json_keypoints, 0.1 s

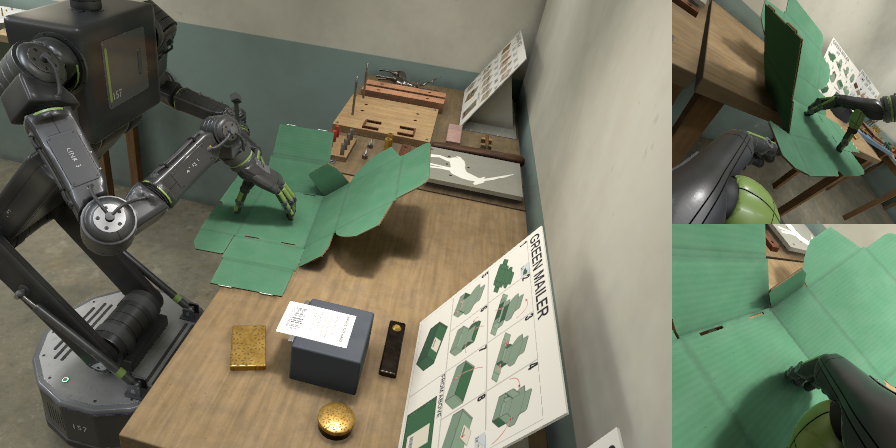R 430 -35 840, -5 -2 -100, 90 42 -5, 96, tips 16 -12 123, 21 106 124, 4 107 125, -12 107 122, -28 104 102. L 281 162 827, -12 -97 -22, -99 10 10, 96, tips 15 12 123, 21 -106 124, 4 -106 125, -13 -107 121, -28 -104 102. Base. Camera 777 -1059 1507, -14 83 -54, 97 23 10
{"right": {"points": [435.8, -32.9, 960.0, 377.8, -59.6, 843.0, 482.7, -10.4, 837.3], "thumb": [15.5, -11.9, 122.8], "index": [21.1, 105.8, 124.2], "middle": [4.0, 106.6, 125.4], "ring": [-12.5, 106.7, 121.6], "little": [-28.2, 104.4, 102.2]}, "left": {"points": [294.7, 278.5, 853.3, 223.1, 167.9, 832.8, 337.9, 156.5, 821.4], "thumb": [15.0, 12.3, 123.0], "index": [20.8, -105.7, 124.2], "middle": [3.6, -106.0, 124.8], "ring": [-12.6, -106.5, 121.3], "little": [-28.2, -104.4, 102.2]}, "base": [0.0, 0.0, 0.000]}

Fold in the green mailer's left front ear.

{"right": {"points": [439.1, -32.2, 948.0, 375.7, -60.8, 834.3, 480.2, -11.9, 822.8], "thumb": [15.4, -11.9, 122.7], "index": [21.1, 105.6, 124.3], "middle": [3.9, 107.8, 126.3], "ring": [-12.6, 106.7, 121.6], "little": [-28.2, 104.3, 102.2]}, "left": {"points": [296.6, 264.0, 880.2, 225.0, 153.4, 860.0, 339.9, 142.0, 848.5], "thumb": [15.0, 12.0, 123.1], "index": [21.5, -106.1, 123.9], "little": [-27.7, -104.1, 102.3]}}
